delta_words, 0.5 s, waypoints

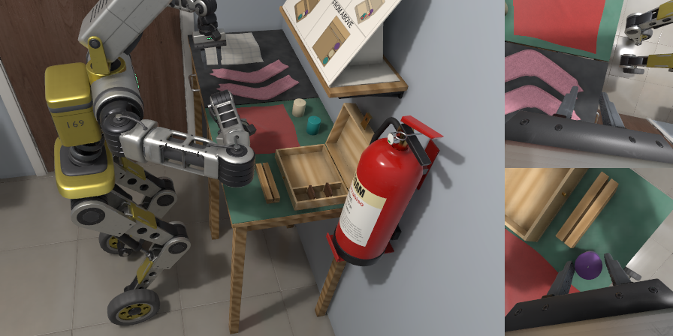R 22 943 940, 30 94 -16, -46 0 -89, 56. L -93 858 1334, 12 98 -16, -98 9 -19, 40. Base. Camera 991, 4 72 69, 100 -6 0

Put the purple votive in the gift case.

R left 2 up 18 away 1 close 22 L right 0 B500500500
